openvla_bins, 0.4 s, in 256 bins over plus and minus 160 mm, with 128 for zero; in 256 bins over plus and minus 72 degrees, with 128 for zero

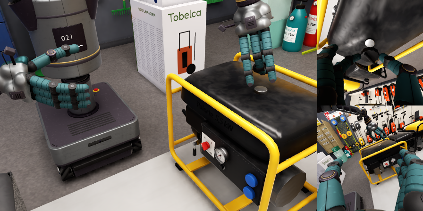R -277 -115 893, 94 -17 29, 31 76 -57, 202, tips 0 -119 232, 37 116 235, 0 116 235, -37 116 235. L 396 -161 1015, 35 84 41, 35 -52 78, 64, tips 0 48 231, 37 -124 232, 0 -45 234, -37 -124 232. Camera 1195, -6 -84 -53

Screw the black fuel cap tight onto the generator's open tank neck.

128 128 128 128 128 128 255 128 128 128 128 128 128 128 128 128 128 128 128 121 155 147 128 128 128 63 128 128 128 128 128 128 128 128 128 128 128 128
